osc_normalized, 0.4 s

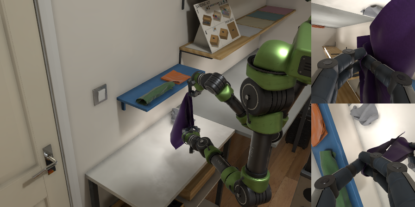R 554 -99 376, 54 -32 -78, -77 19 -61, 0, tips 0 -5 146, 12 2 147, -12 5 148. L 521 -80 172, 51 -82 -24, 85 53 0, 0, tips 0 7 147, 12 -4 148, -12 -6 148. Camera -189 1071 1093, 55 -67 -50, -76 -64 1

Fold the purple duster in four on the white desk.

[-0.006, -0.009, -0.004, 0.013, -0.014, -0.014, 1.00, 0.000, 0.000, 0.000, 0.000, 0.000, 0.000, 0.000, 0.000, 0.000, 0.002, 0.033, 0.014, 0.028, 0.013, -0.014, 1.00, 0.000, -0.022, -0.013, 0.000, 0.015, -0.007, 0.000, 0.017, -0.006]
